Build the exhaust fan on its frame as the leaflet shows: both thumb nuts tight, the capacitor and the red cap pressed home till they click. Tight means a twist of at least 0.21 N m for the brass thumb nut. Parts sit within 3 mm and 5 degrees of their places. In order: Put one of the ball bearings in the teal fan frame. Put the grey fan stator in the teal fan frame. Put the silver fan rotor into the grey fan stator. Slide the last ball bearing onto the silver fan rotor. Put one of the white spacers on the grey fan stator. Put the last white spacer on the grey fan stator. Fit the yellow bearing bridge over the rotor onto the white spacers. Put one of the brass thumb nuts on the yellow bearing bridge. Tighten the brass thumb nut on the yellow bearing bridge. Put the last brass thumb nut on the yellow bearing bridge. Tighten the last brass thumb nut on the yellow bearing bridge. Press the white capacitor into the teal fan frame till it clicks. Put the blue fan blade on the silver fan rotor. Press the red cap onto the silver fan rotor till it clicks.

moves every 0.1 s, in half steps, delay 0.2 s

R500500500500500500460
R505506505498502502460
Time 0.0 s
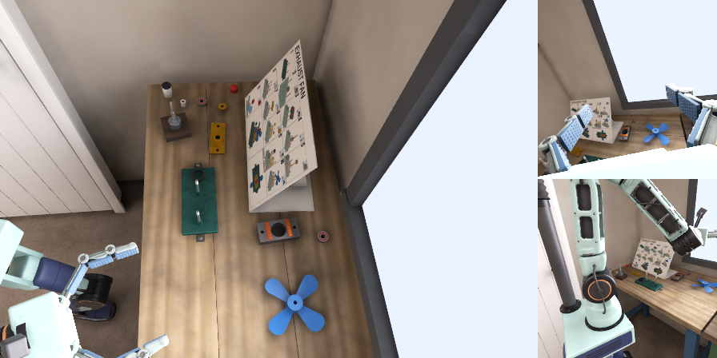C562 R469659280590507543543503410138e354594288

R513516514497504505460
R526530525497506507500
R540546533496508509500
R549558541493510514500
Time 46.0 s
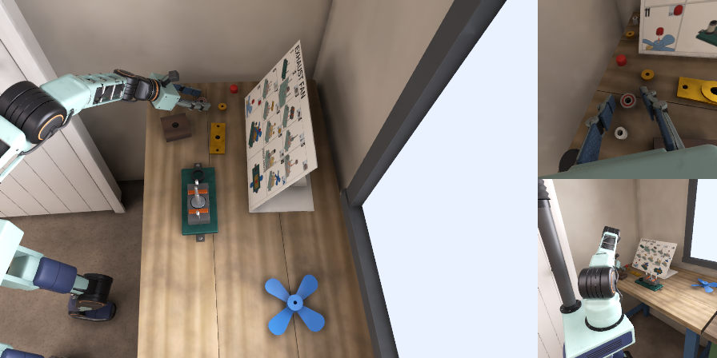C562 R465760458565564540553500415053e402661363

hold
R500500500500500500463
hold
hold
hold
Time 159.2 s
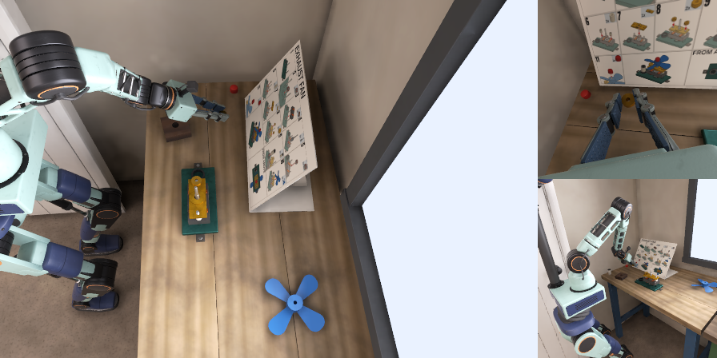C562 R484743430571564529538500407024e423628362

R508462402
R508464404500502500500
R510462402500504500500e437466452
R510464404500504500500e436470458
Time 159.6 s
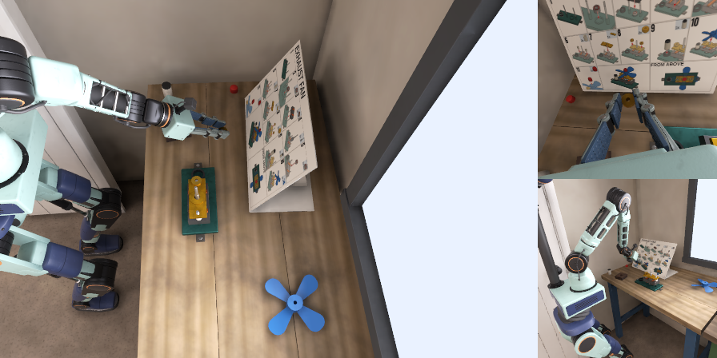C562 R486734408571564527535500406024e411618348

R510464404e437476454
R510462400500504500500e436482448
R508464402500504500500e438490450
R506468403500504498500e440496449
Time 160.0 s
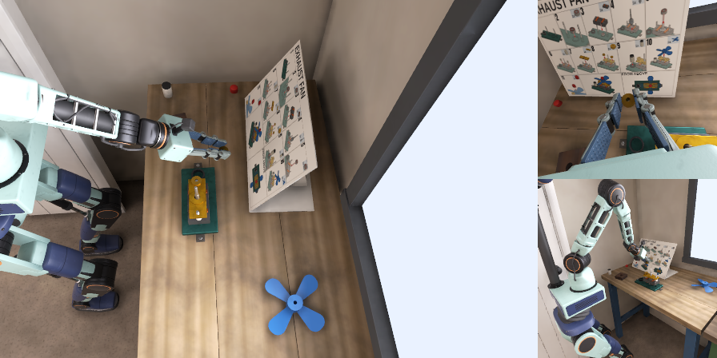C562 R487726386572565526533501406024e396612337

R495480401500506498500e443506443
R483496401500506500500e446514440
R470518414500506500500
R461536433500508500500
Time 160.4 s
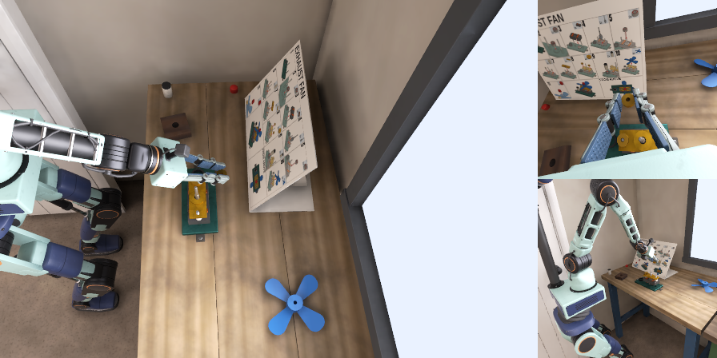C562 R487721365573565523529500404024e383611325

R461540453500508498500
R467538468
R475528481500504502500
R485518489
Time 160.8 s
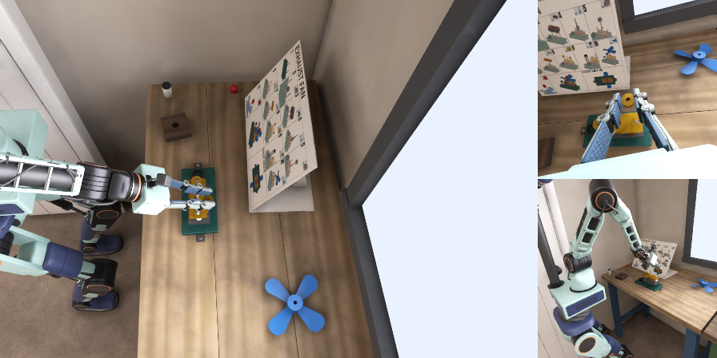C562 R478728351574564519525500403024e375616314

hold
R498502498
R500500500
hold
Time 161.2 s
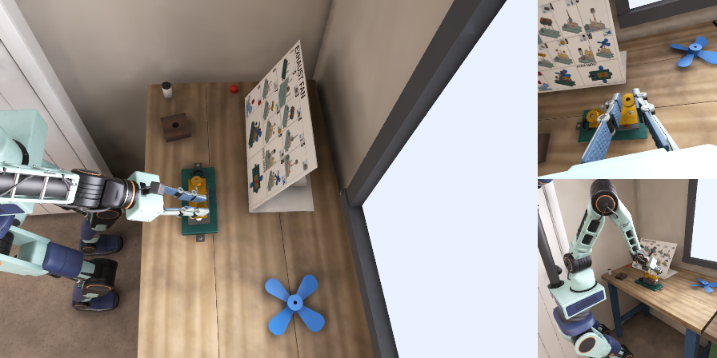C562 R476731349574565518524501403024e374618311

R500500500
R498504500
R494506499
R494508499
R494508499
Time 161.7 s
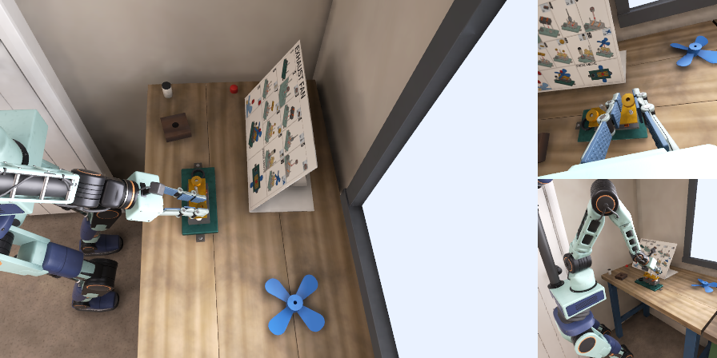C562 R475732349574565518524501403024e374618311

R492510502
R492510502
R494508499
R494508499498500500500
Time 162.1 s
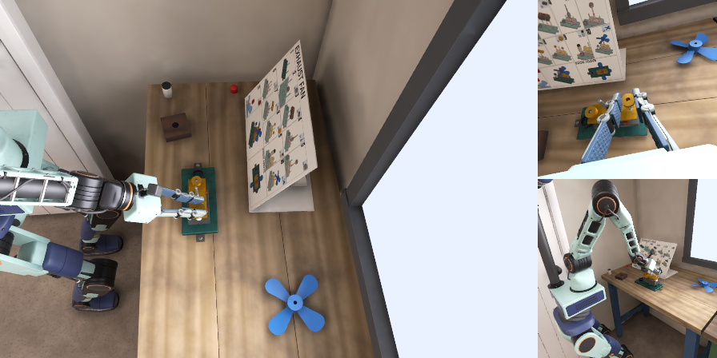C562 R474734349574565518524501403024e375619309

R494510499
R494510501
R496508501
R498508500
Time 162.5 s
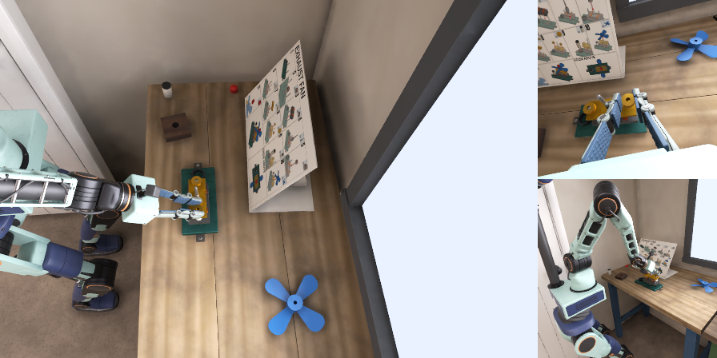C562 R472736349574565518523500403024e376621308

R500508500
R500508500
R500506500
R500504500
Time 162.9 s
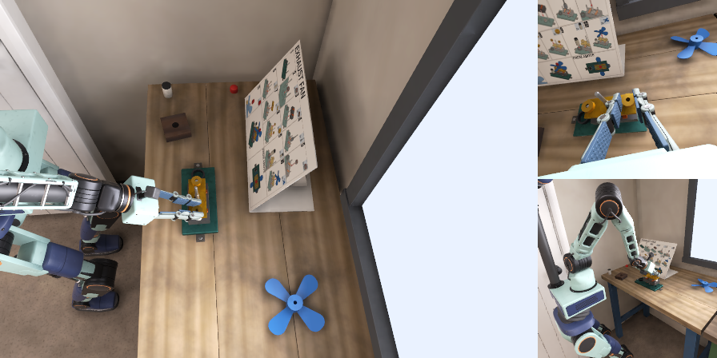C562 R472738349574565518524500403024e377622307

hold
hold
R500500500
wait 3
R500500500500500500510
R500500500500500500509
hold
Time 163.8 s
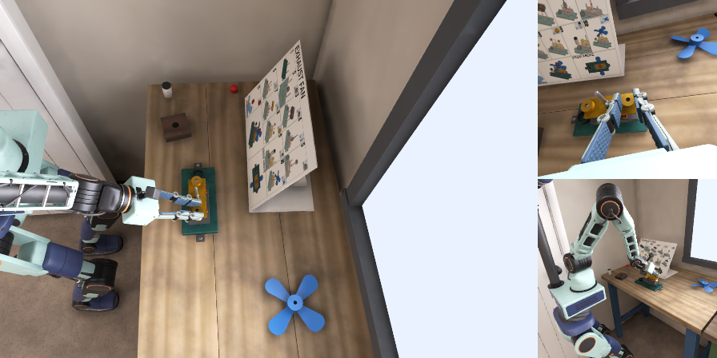C562 R472738349574565518524500403024e377622307

hold
R502500500500500502500
R502502500499500506500
R502502500496500511500
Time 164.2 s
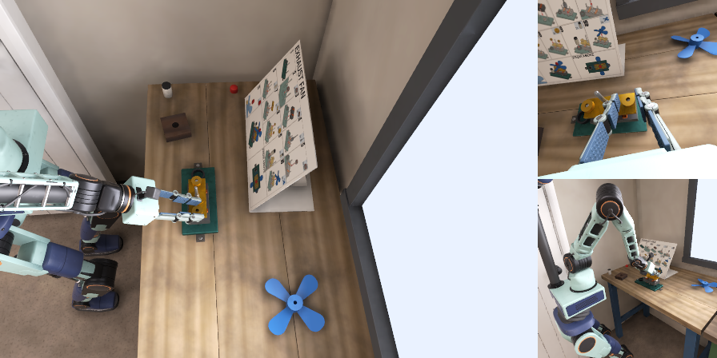C562 R472738349574565518524500403034e377622307

R502500502495500517500
R504498501493500524500
R506498501492500530500
R507496503491500533500
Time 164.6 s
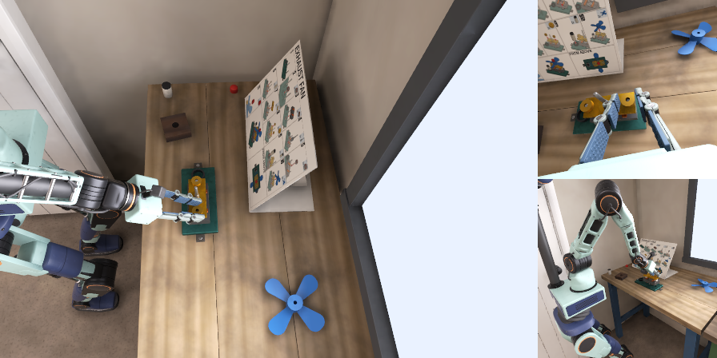C562 R472738349568571517524500403034e379618313

R507496503491500535500
R507496503491500535500
R506496501491502533500
R504498501491502533500
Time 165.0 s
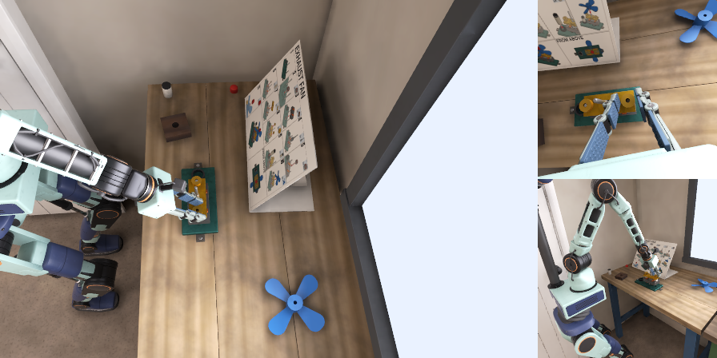C562 R474738350549586513524500403034e386608335

R502500502491500533500
R498504500491500533500
R498504498490500531500
R498504498491500526500
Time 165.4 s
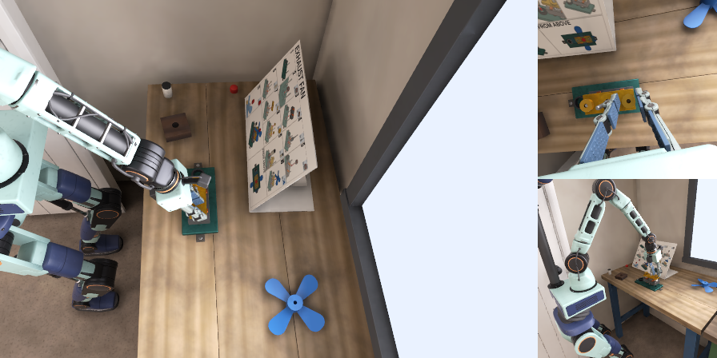C562 R475737350524597506523501403034e398608353

R498504498492500522500
R498504500495500517500
R498502500496500511500e516512497
hold
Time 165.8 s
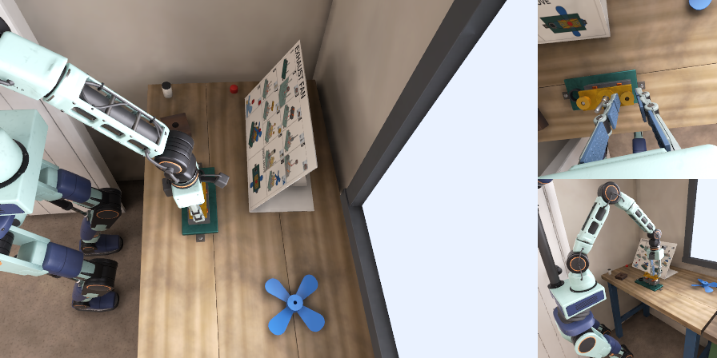C562 R475738350506600501523500403034e404611356

R500500498498500502500
hold
hold
hold
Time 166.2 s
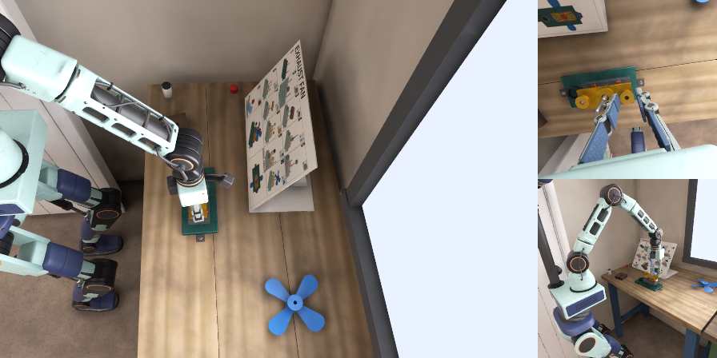C562 R474738350501600499523499403034e406613356

hold
R500500502502496500500
R500500502502476500500
R500502500500450500500
R500502500500424500500
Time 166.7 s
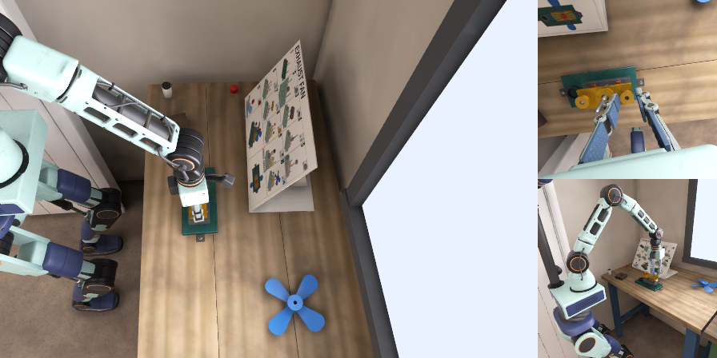C562 R474738350500600500525500403034e406613355

R500500502500404500500
R500500500500396500500
R500500500500394500500e497506466
R500500500500394500500
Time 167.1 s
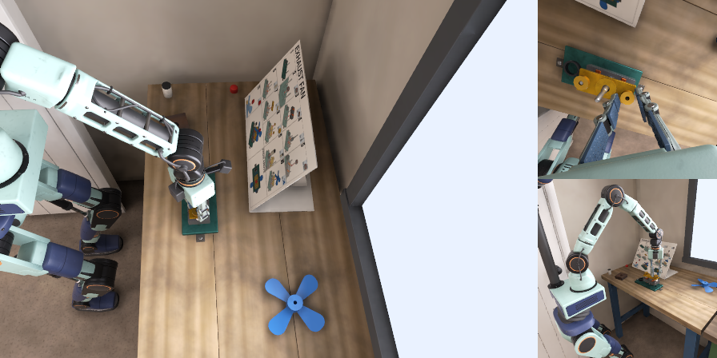C562 R474738350500600500578500437034e405614350

R500500498500394500500
R498502500500394500500e497508466
R500500500500396500500
R500500500500394500500
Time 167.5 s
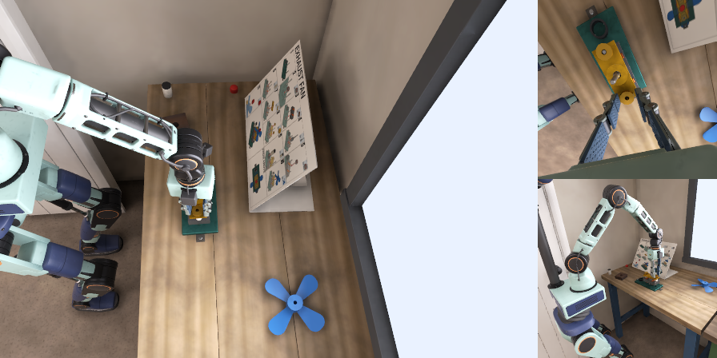C562 R474738350500600500600500504034e405615345

R500500500500394500500e498514464
R500500500500394500500
R500500500500396500500
R500502500500394500500e498518464
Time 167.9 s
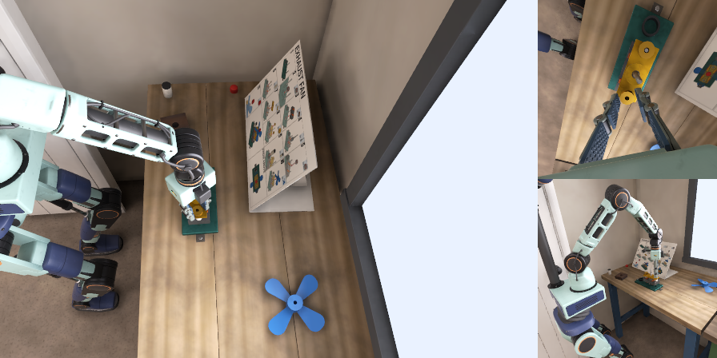C562 R474738350501600500567500575034e404617337

R500502500500394500500
R500500500500394500500
R500500500498394500500e498524462
R500500500498396500500
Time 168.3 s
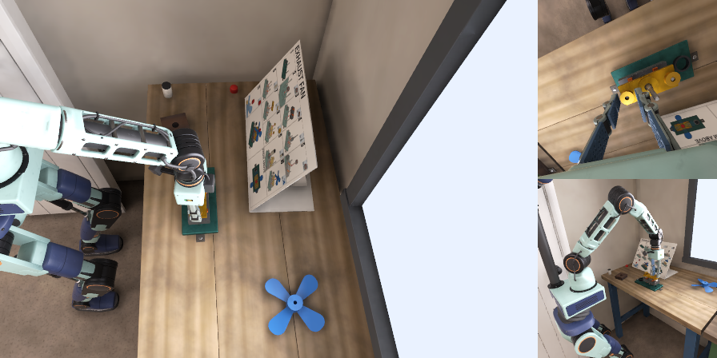C562 R474739350501600500492500600034e403620329

R500500500500394500500
R500500500500396500500
R500502500500392500500e500530461
R500502500500392502500
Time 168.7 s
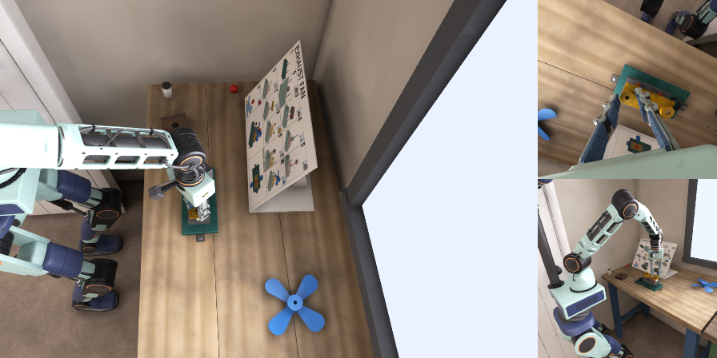C562 R474738350501600500423501564034e403625322

R500500500500394500500
R500500500500394500500e500532469
R498500500498394500500
R500500500500394500500e500534471
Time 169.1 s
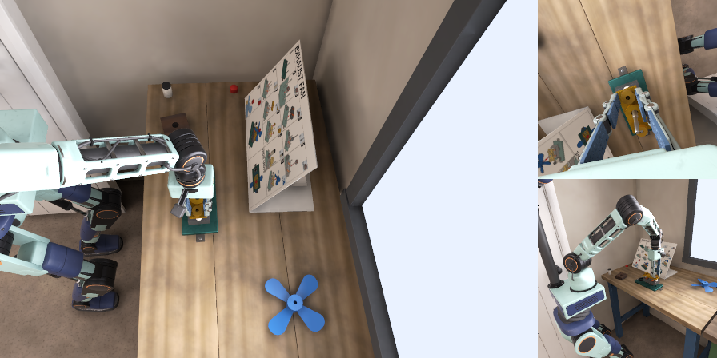C562 R474738350500600500401500488034e403632314

R500500500500394500500
R502502500500394500500e501532475
R500502502500398500500
R500500500500414500500e500528482
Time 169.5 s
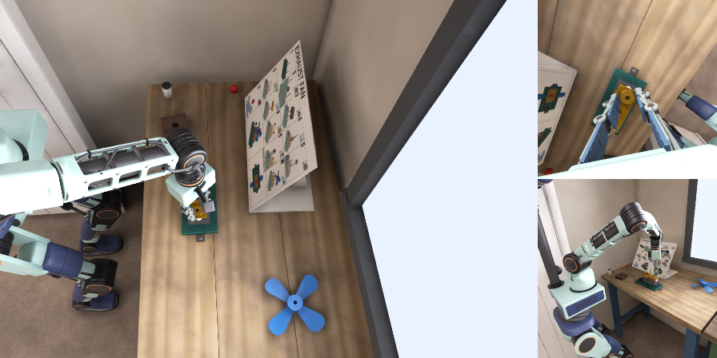C562 R474738350500600500440500420034e403639308

R500500500500436500500
R500500500500466500500
hold
hold
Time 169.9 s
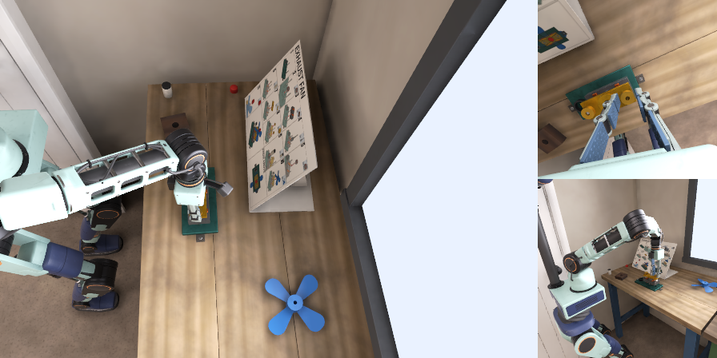C562 R474739350500600500504500400034e403645304

R500500500500500500500
hold
R500500500500500500490
hold
hold
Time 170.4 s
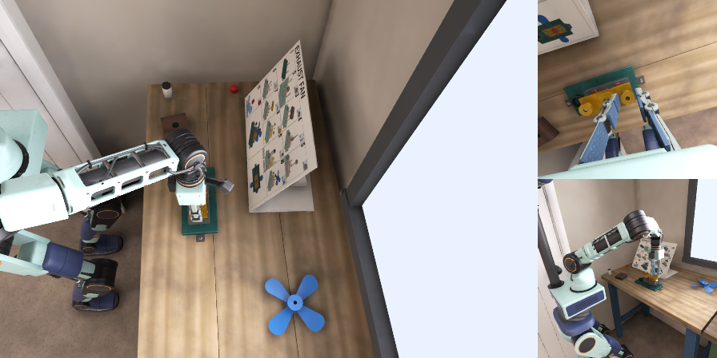C562 R474739350500600500506500400034e403645304

hold
R500500500500514500500
R500500500500538500497
R500500500500564500500e500482510
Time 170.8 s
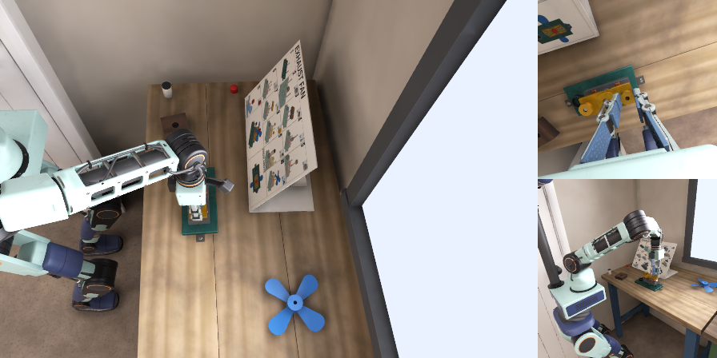C562 R474739350500600500504500400026e403645304

R500500500500588500500
R500500500500604500500e498470521
R498500502500610500500
R500500502500608500500e499470525
